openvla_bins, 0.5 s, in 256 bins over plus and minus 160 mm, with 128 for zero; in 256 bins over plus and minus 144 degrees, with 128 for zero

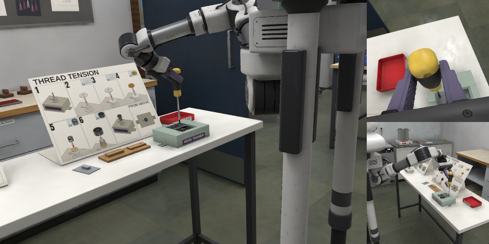R -28 -155 1255, 63 38 68, 67 16 -72, 32. Camera 1259, -7 -96 -28

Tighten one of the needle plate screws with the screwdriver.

129 126 128 128 124 126 3
